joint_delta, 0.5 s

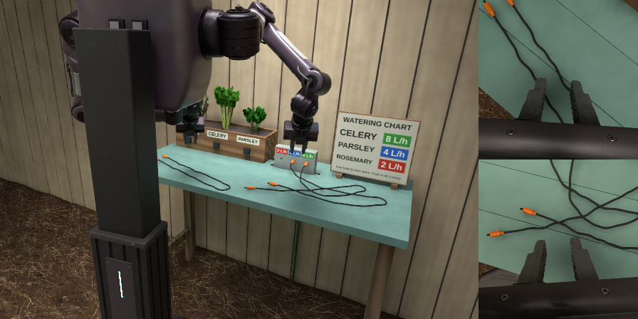R joints 101 -9 129 126 72 -38 -38, 385 -358 1019, 52 9 -85, 18 -98 0, 28. L joints 23 27 -66 105 35 -90 -125, 480 100 971, 48 23 -85, 42 -91 0, 28. Torso joints 894. Base. Camera -758 -484 1394, 90 27 -35, 30 -95 3

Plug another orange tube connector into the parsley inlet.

R497506498495503502498500 L505497494497500497503500 B501473500
